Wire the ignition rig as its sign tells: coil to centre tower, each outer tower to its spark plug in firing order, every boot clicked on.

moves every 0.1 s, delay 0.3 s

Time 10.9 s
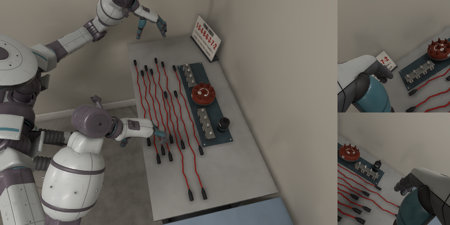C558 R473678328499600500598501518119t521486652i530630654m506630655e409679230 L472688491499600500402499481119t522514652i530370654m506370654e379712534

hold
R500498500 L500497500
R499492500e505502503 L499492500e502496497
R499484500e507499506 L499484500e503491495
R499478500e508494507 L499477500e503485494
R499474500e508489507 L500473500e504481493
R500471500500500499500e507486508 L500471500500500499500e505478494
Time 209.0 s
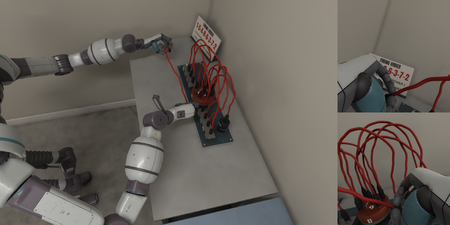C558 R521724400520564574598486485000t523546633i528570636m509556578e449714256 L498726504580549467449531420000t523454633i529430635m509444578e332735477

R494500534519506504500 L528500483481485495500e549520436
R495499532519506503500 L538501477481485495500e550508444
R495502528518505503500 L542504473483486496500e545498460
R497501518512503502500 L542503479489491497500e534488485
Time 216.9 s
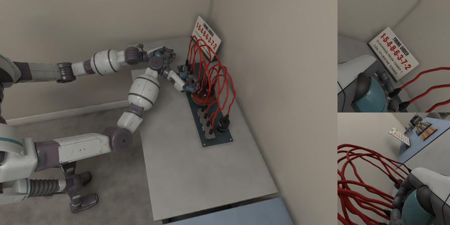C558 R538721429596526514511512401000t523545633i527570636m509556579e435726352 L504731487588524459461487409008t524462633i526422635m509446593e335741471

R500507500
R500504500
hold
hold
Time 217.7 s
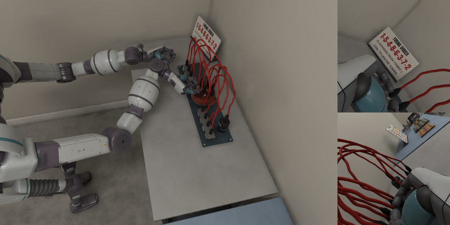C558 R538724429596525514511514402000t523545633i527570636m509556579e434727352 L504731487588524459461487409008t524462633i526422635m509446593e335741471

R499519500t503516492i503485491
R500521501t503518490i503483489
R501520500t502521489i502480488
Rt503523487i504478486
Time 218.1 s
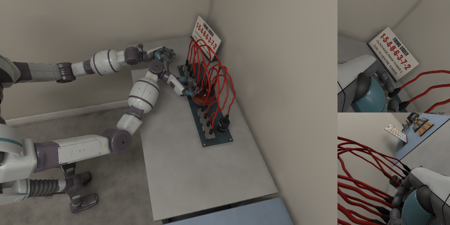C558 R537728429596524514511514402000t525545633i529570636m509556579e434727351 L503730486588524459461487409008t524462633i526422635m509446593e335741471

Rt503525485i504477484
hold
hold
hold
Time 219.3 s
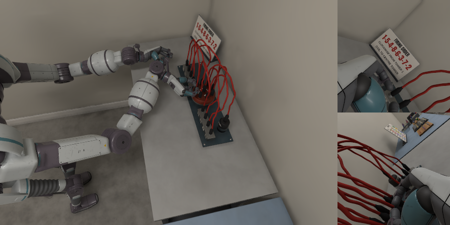C558 R537729429596526514511514402000t524544632i528572634m509554586e434728351 L496729485588524460462487409021t524471634i525413635m509446593e328743471

R480496498i499500500 L472495494
R471494496i500499500e487516493 L476496494
R465492494e483520493 L481497496
R456491492e480523492 L486498498
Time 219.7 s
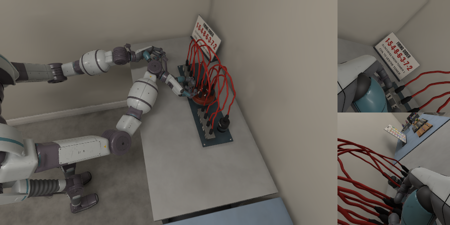C558 R532728429596526515511514402012t524535633i526581635m509554593e433731349 L484727483588524460462487408032t524478637i524406638m509446593e316744472

R449492491e478525491 L491500498
R446493491
R447494490e475523493
R454496491
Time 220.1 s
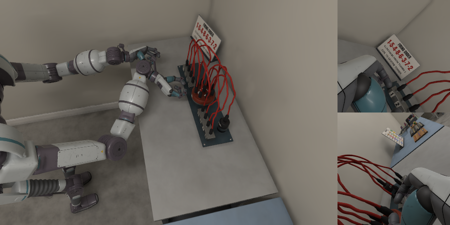C558 R515724425595526515512514402012t524535633i526581635m509554593e425740345 L478726481588524460462487409032t524478637i524406638m509446593e310744473

R462499493
R473499495e485511498
R481500496e485510501 L500500500
R490500498e490506502
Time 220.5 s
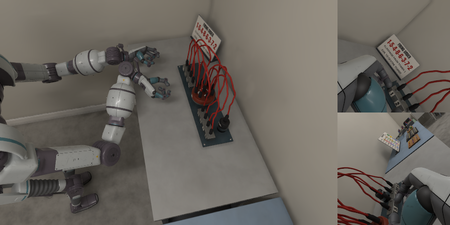C558 R497722422595526515512514402012t524535633i526581635m509554593e418747343 L477725481588524459461487409032t524478637i524406638m509446593e310744473

hold
hold
hold
hold
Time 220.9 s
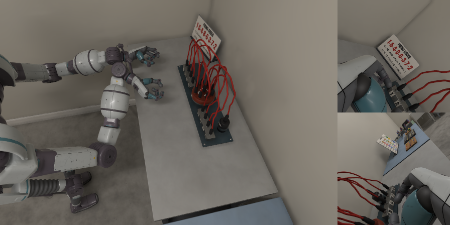C558 R490722420596525515512514402012t524535633i526581635m509554593e412751342 L477725481588524459461487409032t524478637i524406638m509446593e310744473

hold
hold
hold
hold
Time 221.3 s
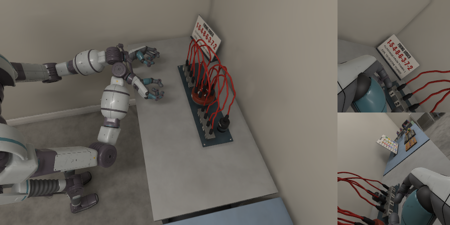C558 R490722421596525514511513402012t524535633i526581635m509554593e412751342 L477725481588524459461487409032t524478637i524406638m509446593e310744473

hold
hold
hold
hold
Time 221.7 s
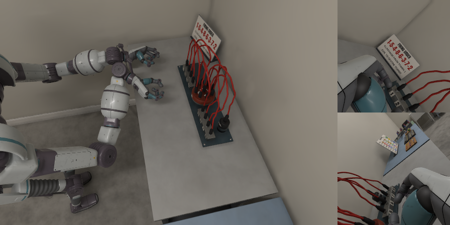C558 R490722421596525514511513402012t524535633i526581635m509554593e412751342 L477725481588524459461487409032t524478637i524406638m509446593e310744473

hold
hold
hold
hold
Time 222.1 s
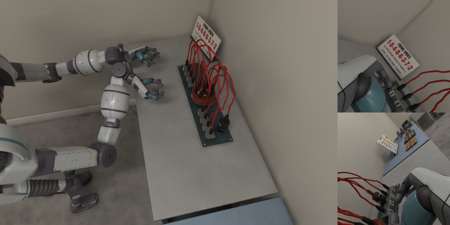C558 R490722421596525514511513402012t524535633i526581635m509554593e412751342 L477725481588524459461487409032t524478637i524406638m509446593e310744473

done
